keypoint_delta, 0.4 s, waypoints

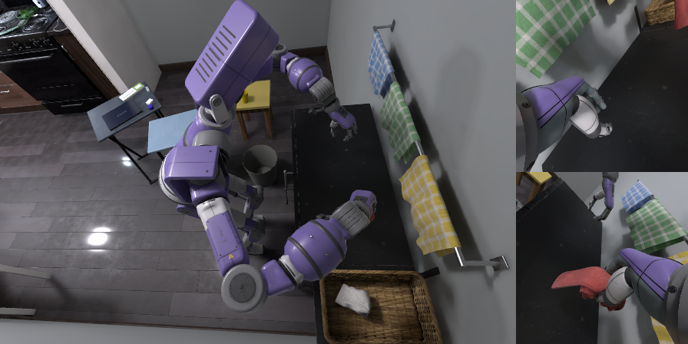R 220 773 294, 30 95 -8, 38 -4 93, 7, tips 14 31 124, 22 53 126, 4 53 126, -13 47 121. L 222 829 654, 0 100 0, -86 0 52, 32, tips 15 -23 124, 21 -70 125, 4 -70 125, -13 -71 122. Base. Camera 1750, -13 84 52, 99 15 0

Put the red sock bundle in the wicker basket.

R500500499502499508496500495t501503500i500498500m500499499r500500500 L500499498504500499496501503t500500500i500500500m500500500r500501500 B505485500
